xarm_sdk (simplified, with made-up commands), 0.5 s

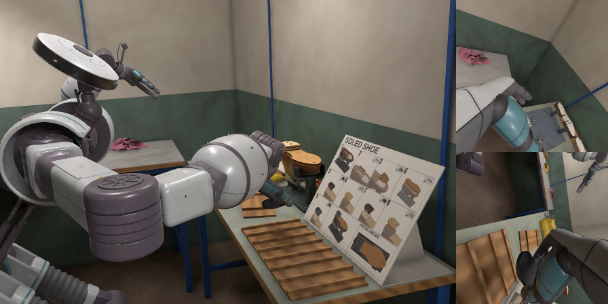R 698 -169 115, 62 23 -75, -37 93 -1, 35, tips 21 20 153, 22 95 155, 9 56 78. L 359 664 395, 77 -28 -58, -11 -94 31, 119, tips 21 14 152, 30 -130 154, 6 -130 154. Base. Camera 383 -1265 531, 15 96 -23, 98 -17 -6
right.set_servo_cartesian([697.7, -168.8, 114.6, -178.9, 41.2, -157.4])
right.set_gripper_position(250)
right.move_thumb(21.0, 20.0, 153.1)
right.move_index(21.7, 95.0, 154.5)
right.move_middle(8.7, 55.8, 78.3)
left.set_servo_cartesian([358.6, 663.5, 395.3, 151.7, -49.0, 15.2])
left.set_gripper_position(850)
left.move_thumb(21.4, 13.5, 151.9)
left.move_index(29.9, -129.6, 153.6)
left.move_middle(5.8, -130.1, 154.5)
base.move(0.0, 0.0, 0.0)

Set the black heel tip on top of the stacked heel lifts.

right.set_servo_cartesian([725.7, -103.2, 155.6, -179.1, 41.6, -179.7])
right.set_gripper_position(142)
right.move_thumb(21.4, 33.1, 152.0)
right.move_index(22.4, 83.5, 153.7)
right.move_middle(8.8, 55.8, 78.2)
left.set_servo_cartesian([358.5, 663.5, 395.5, 151.7, -49.0, 15.2])
base.move(0.1, -0.1, 0.0)
